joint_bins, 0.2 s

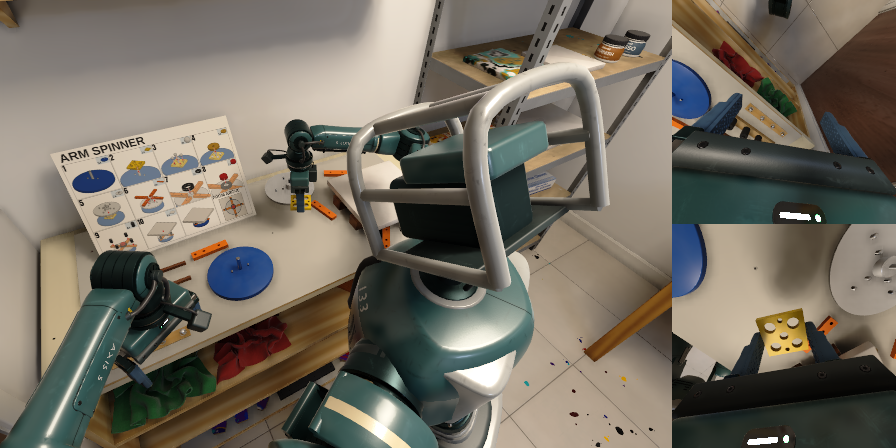R joints 81 56 -74 101 -93 100 10, 464 -285 111, 0 0 -100, 55 -83 0, 58. L joints 115 55 -100 117 -73 93 -117, 388 221 188, 0 0 -100, -4 100 0, 110. Torso joints 342. Base. Camera 41 331 771, 31 -63 -71, -87 -49 5

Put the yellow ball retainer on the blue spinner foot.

130 103 126 127 125 131 130 114 128 128 128 128 128 128 128 255 128 128 128 128
